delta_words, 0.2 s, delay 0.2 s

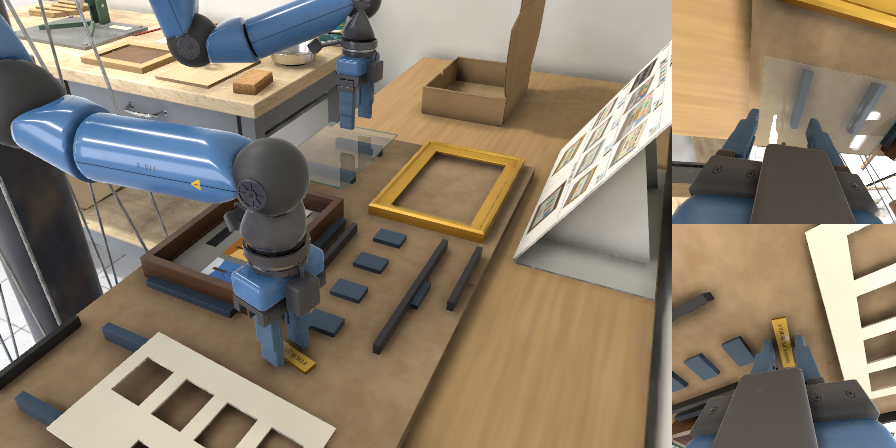R -67 480 478, 0 100 0, -67 0 -75, 31. L 34 436 1059, -3 100 -7, -47 -8 -88, 69. Base. Camera 515, -1 55 84, 100 2 0

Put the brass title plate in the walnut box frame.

R down 2 close 20 L right 0 B500500500
